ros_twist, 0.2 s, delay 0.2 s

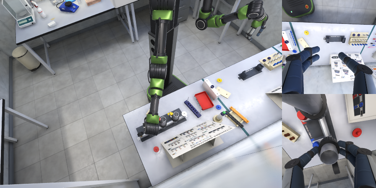R 362 -621 117, 2 -2 -100, 87 -50 2, 48, tips 0 -34 145, 12 30 146, -12 32 146. L 448 323 386, 20 5 -98, 34 93 12, 48, tips 0 33 145, 12 -32 147, -12 -32 146. Base. Camera 626 -796 1218, -42 25 -87, 66 74 -10

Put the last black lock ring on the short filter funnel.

right_twist: {linear: {x: 0.002, y: -0.005, z: 0.000}, angular: {x: -0.01, y: -0.01, z: -1.97}}
right_gripper: {position: 0.033}
right_thumb: {thumb_x: 0.000, thumb_y: 0.000, thumb_z: 0.000}
right_index: {index_x: 0.000, index_y: 0.000, index_z: 0.000}
right_middle: {middle_x: 0.000, middle_y: 0.000, middle_z: 0.000}
left_twist: {linear: {x: 0.000, y: 0.000, z: 0.000}, angular: {x: 0.00, y: 0.00, z: 0.00}}
left_gripper: {position: 0.048}
left_thumb: {thumb_x: 0.000, thumb_y: 0.000, thumb_z: 0.000}
left_index: {index_x: 0.000, index_y: 0.000, index_z: 0.000}
left_middle: {middle_x: 0.000, middle_y: 0.000, middle_z: 0.000}
cmd_vel: {linear: {x: 0.000, y: 0.000}, angular: {z: 0.00}}
